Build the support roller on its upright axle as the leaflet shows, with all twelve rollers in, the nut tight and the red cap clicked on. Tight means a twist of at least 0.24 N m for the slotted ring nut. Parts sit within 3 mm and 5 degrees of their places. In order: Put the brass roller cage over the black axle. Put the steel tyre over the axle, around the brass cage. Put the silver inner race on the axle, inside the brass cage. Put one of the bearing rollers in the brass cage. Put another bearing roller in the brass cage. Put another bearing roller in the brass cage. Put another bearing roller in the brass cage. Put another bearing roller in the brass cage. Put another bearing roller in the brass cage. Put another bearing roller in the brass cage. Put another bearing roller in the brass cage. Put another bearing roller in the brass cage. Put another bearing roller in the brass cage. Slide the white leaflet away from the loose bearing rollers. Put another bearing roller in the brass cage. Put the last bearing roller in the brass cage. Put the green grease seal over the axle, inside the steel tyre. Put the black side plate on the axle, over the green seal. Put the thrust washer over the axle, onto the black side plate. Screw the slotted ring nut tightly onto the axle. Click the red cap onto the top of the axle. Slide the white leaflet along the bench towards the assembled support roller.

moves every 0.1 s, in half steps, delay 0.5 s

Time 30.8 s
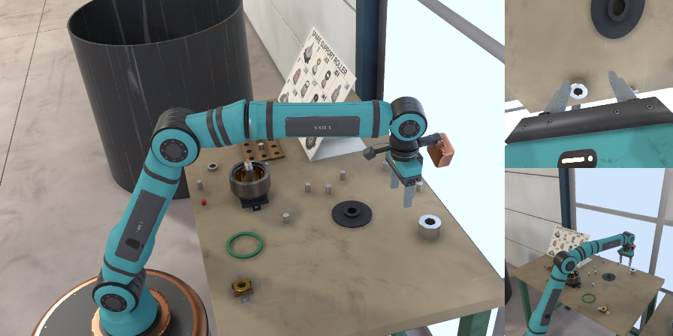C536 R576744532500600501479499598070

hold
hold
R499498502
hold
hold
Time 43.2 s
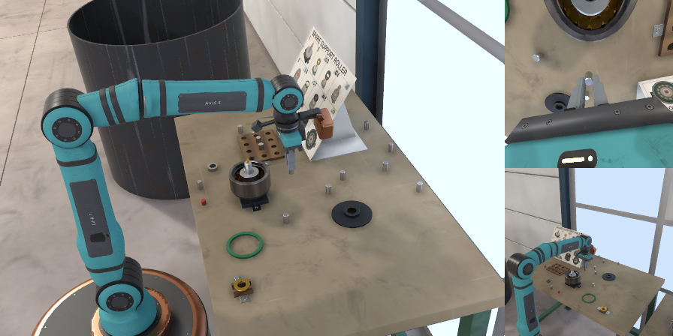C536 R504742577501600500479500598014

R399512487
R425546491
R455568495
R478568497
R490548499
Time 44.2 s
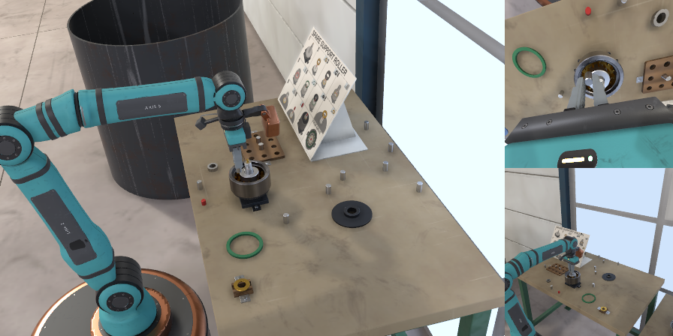C536 R469737572500600500479500598014

R498508499
R498520499
R498530499
R498534499
R498528499
R498522499
hold
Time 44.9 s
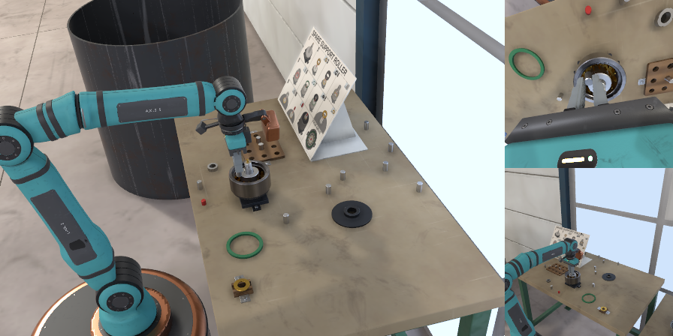C536 R469739572500600500479500598014

hold
hold
hold
R497498501500500500510
R497498501500500500508
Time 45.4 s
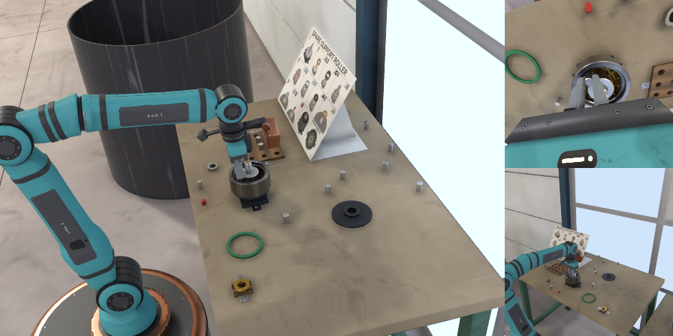C536 R469745572500600500479500598014

hold
R498498499
R498496499
R493480502500498500500
R485464508500494500500
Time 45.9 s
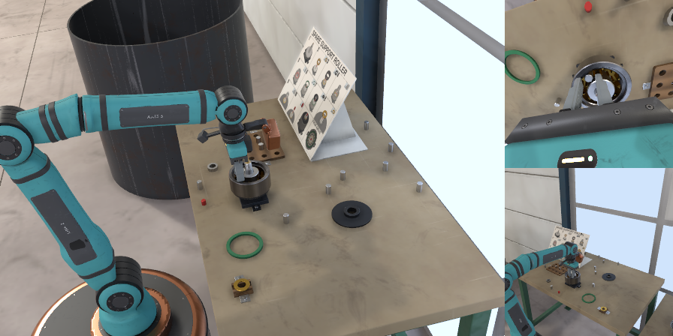C536 R469746572500600500479500598024

R464460519500488500500
R440472535500482500508
R416496548500478500500
R400518557500474500500
R395536560500472500500
R395550560500472500500
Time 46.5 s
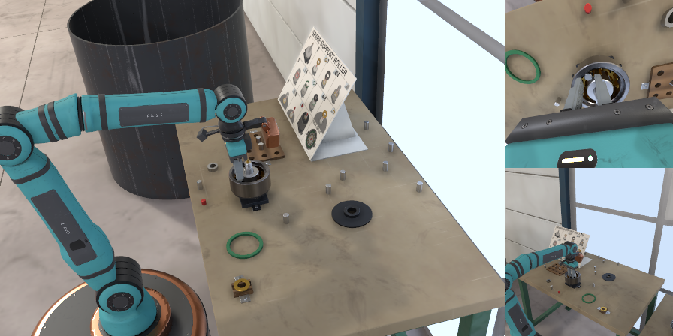C536 R468744573500600500478500598022

R403560556502472501500
R411566552502474501500
R430564540502478501500
R451556528502482501500
R471538516
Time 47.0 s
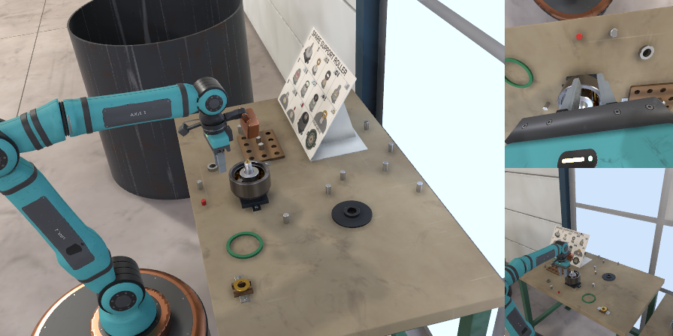C536 R453743582500600499465501593030

R485522508
hold
hold
hold
hold
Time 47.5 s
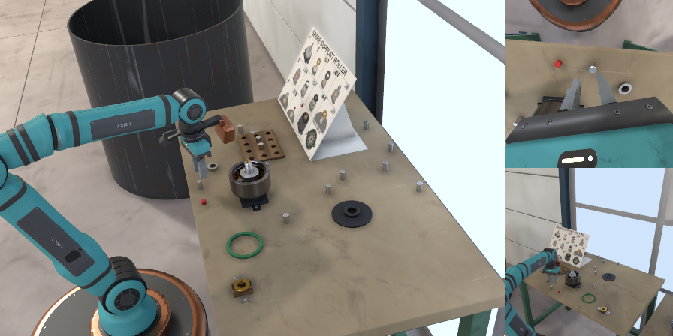C536 R437755591501600500449501586030

R498508499
R497518501
R497526501
R497526501
R498520499
hold
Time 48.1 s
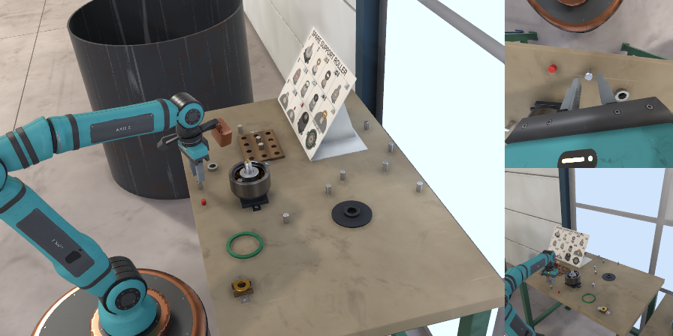C536 R436758592500600500447500585030

hold
hold
R500500500500500500470
hold
hold
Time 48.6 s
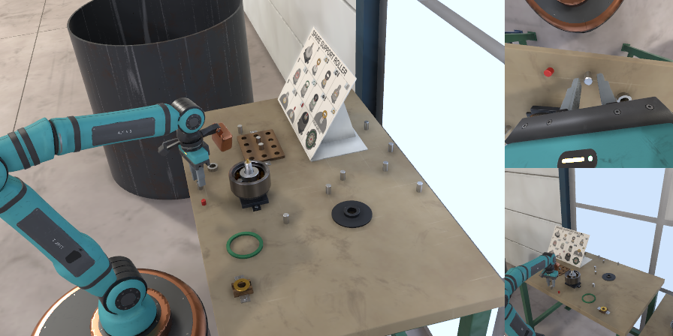C536 R435763592500600500447500585030

hold
R498494499
R503474499
R508448494
R526422486
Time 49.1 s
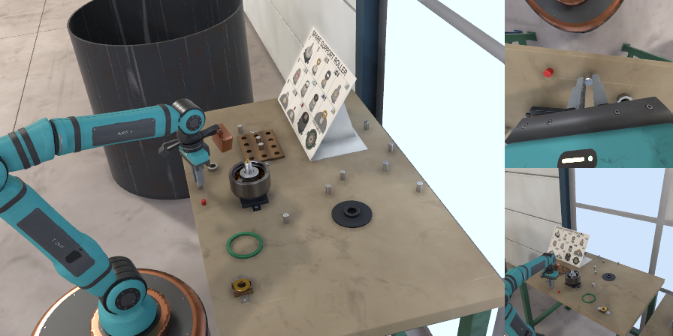C536 R436763592500600500447500585014

R546404476
R566402467
R579406459
R589416454
R597428450
R600446449
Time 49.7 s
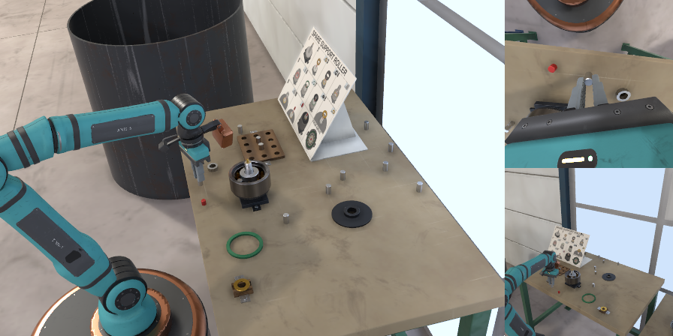C536 R437757591500600500447500585014

R594466452
R574494462
R549516472
R524520485
hold
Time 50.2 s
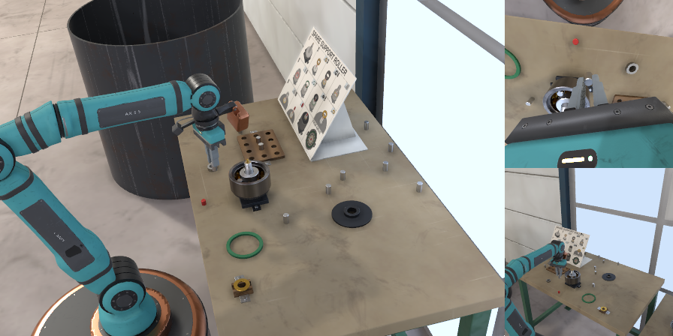C536 R452740584500600501447499585014

hold
hold
hold
R500510500
R500520500
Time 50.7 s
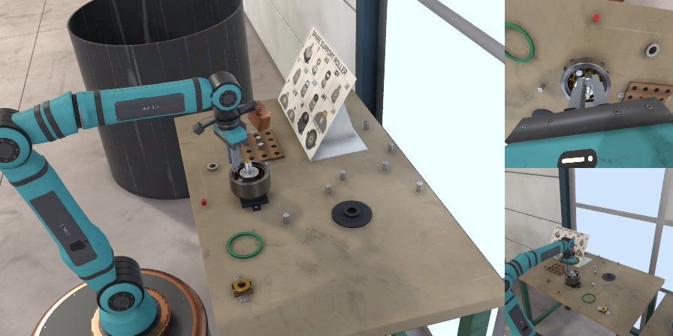C536 R466738577500600500447500585014

R498530499
R498532499
R498528499
R498522499
hold
hold
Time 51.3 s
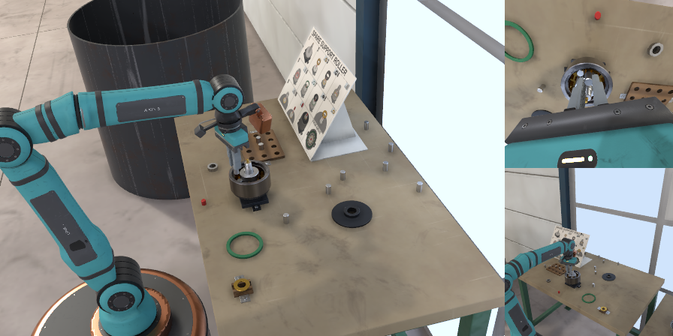C536 R466740577500600500447500585014

hold
hold
R498498499500500500510
R498498499500500500508
hold
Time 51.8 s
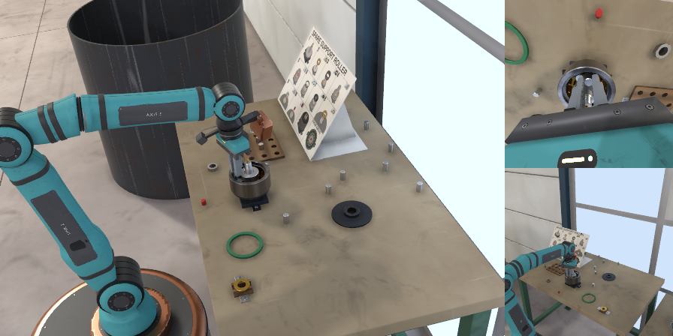C536 R467746577500600500447500585014

hold
R498494499
R498468499
R501440496
R516420484500498500500
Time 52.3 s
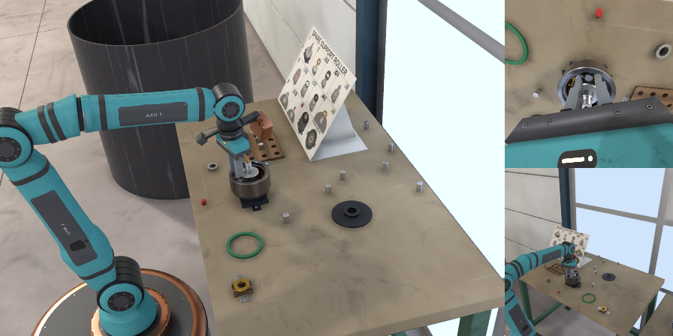C536 R466746577500600500447500585022

R532420467500496500508
R560444442
R581474424500494500500
R594508409
R598534404498494499500
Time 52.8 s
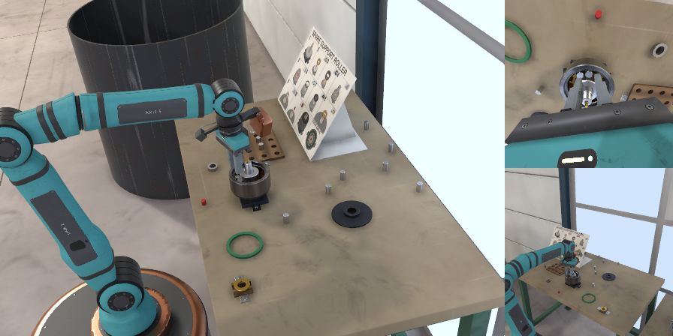C536 R467741576500600500447500585022

R597554406498494499500
R591572412498494499500
R581588422498494499500
R569598433498494499500
R549596449
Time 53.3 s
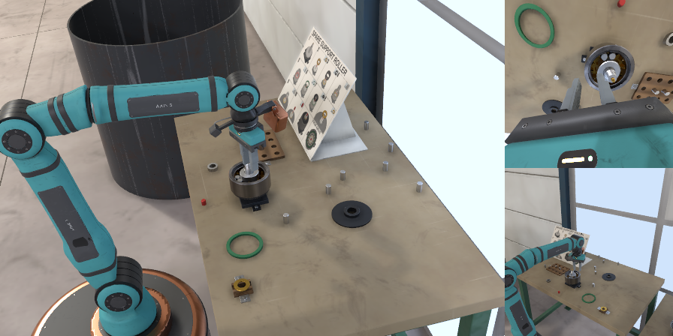C536 R480734564500600501445499583030

R530584468499496497500
R514556484
hold
hold
hold
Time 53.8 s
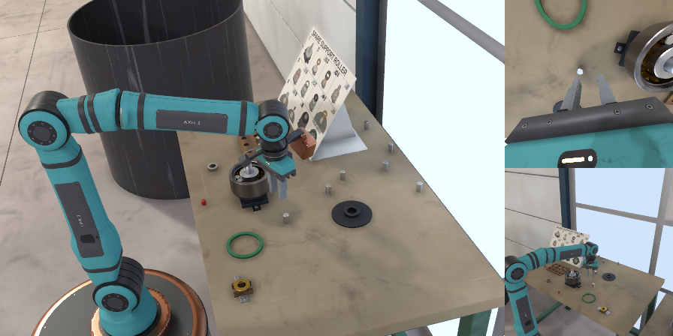C536 R497749549499600500442499581030

hold
hold
R497508501
R496518499
R496526499
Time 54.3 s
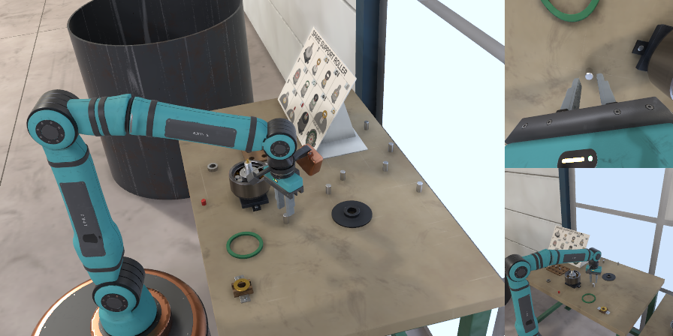C536 R500758546500600500440500580030

R496526499
R497518501
R497510501
hold
R498500499
hold
R498498499500500500470
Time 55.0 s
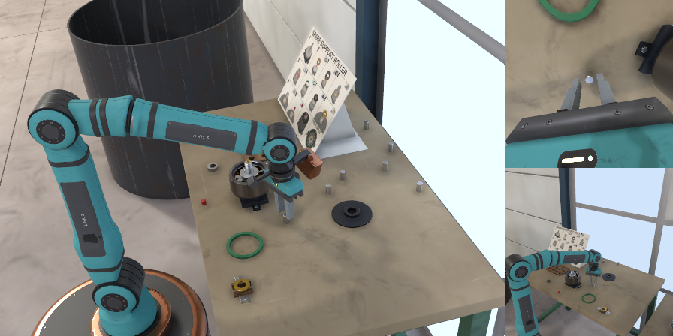C536 R499762546500600500440500580030

hold
hold
hold
hold
hold
R497484501
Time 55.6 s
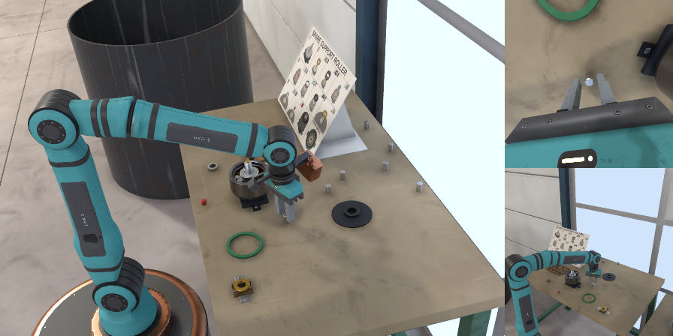C536 R499763546500600500440500580030

R497458503500498500500
R490426509
R479400518500496500500
R461390533500496500500
R443392548500494500500
R428406562
R416424575500494500500
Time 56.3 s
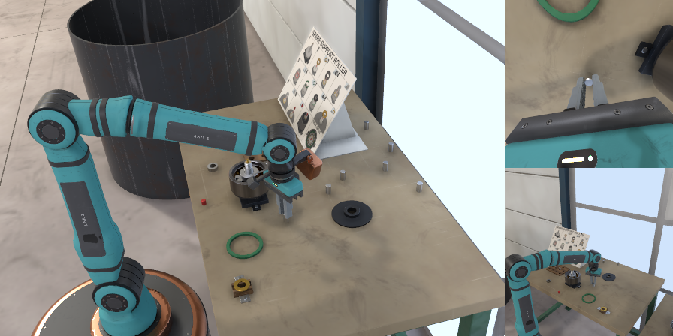C536 R499760546500600500440500580014

R407446581
R403470586502494501500
R413492576
R431514559501496503500
R455522540
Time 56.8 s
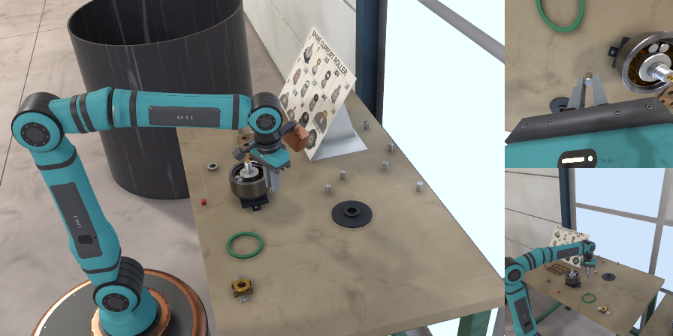C536 R491741554501600500438501578014

R476518521
hold
hold
hold
hold
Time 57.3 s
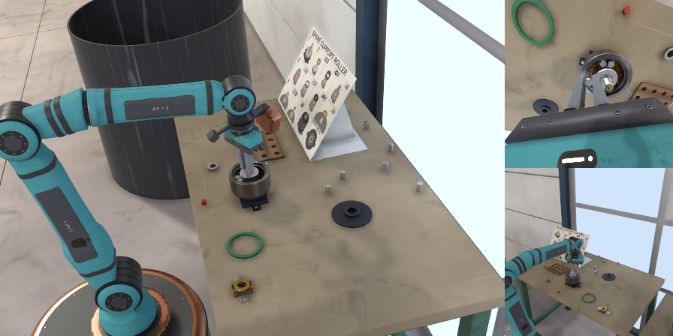C536 R474737568500600500435501576014

R496508499
R496520499
R496530499501500498500
R498532499
R498528499
R498520499
R498512499
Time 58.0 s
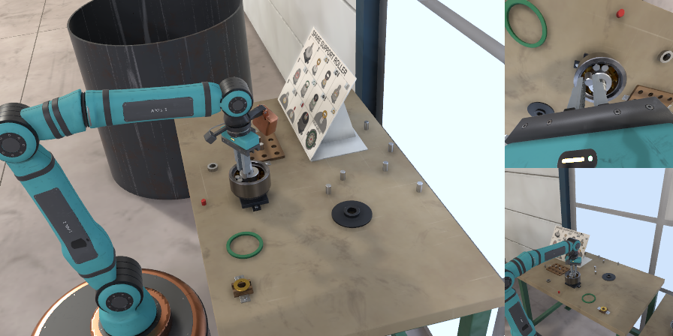C536 R473739570500600500435500576014

hold
hold
hold
hold
R498498499500500500510
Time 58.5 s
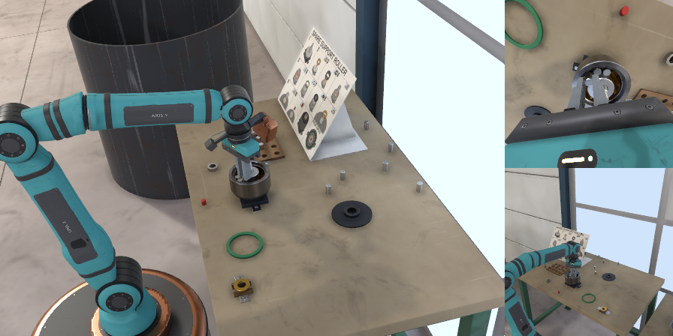C536 R472745570500600500435500576014

R498498499500500500508
hold
hold
R498482499
R498452499
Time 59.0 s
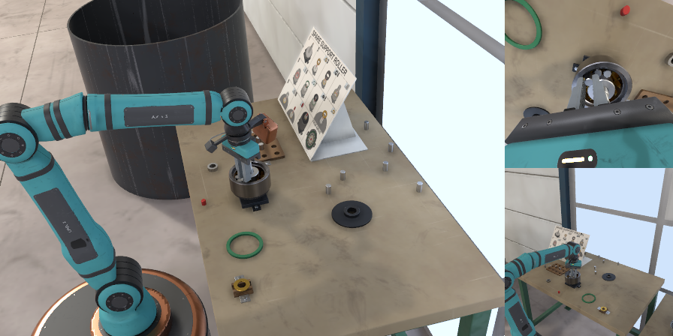C536 R472746570500600500435500576018

R498424506500498500500
R501408515500494500500
R505416542500488500508
R512438576500484500500
R516468609500480500500
R520496629500480500500
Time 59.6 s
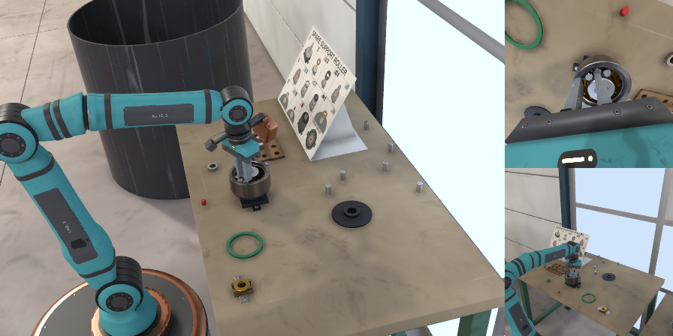C536 R472744570500600500435500576022

R521518638500478500500
R522532641502478501500
R520544640502476501500
R521554638502476501500
R520560635502476501500
